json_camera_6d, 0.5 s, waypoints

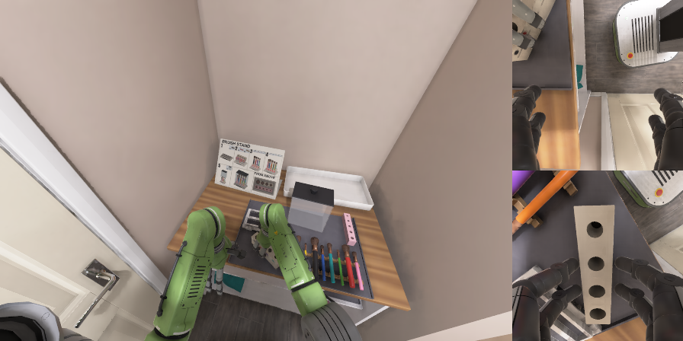R 44 333 743, -4 73 69, -75 43 -50, 41, tips 18 -29 147, 18 28 147, -18 29 147, -18 -28 147. L -110 326 586, 5 76 64, -26 63 -73, 126, tips 18 74 147, 18 -74 147, -18 -74 147, -18 74 147. Base. Camera 1607, 0 -78 -62
{"right": {"position": [0.044, 0.333, 0.743], "rotation": [0.663, 0.534, -0.524, -0.747, 0.435, -0.503], "gripper": 0.041, "thumb": [0.018, -0.029, 0.147], "index": [0.018, 0.028, 0.147], "middle": [-0.018, 0.029, 0.147], "ring": [-0.018, -0.028, 0.147]}, "left": {"position": [-0.110, 0.326, 0.586], "rotation": [0.964, 0.130, -0.231, -0.260, 0.633, -0.730], "gripper": 0.126, "thumb": [0.018, 0.074, 0.147], "index": [0.018, -0.074, 0.147], "middle": [-0.018, -0.074, 0.147], "ring": [-0.018, 0.074, 0.147]}, "base": [0.000, 0.000, 0.000]}

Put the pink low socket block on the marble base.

{"right": {"position": [0.052, 0.312, 0.722], "rotation": [0.710, 0.495, -0.501, -0.704, 0.472, -0.531], "gripper": 0.042, "thumb": [0.018, -0.029, 0.147], "index": [0.018, 0.029, 0.147], "middle": [-0.018, 0.029, 0.147], "ring": [-0.018, -0.029, 0.147]}, "left": {"position": [-0.110, 0.326, 0.586], "rotation": [0.964, 0.131, -0.230, -0.260, 0.634, -0.729], "gripper": 0.126, "thumb": [0.018, 0.074, 0.147], "index": [0.018, -0.074, 0.147], "middle": [-0.018, -0.074, 0.147], "ring": [-0.018, 0.074, 0.147]}, "base": [0.000, 0.000, 0.000]}
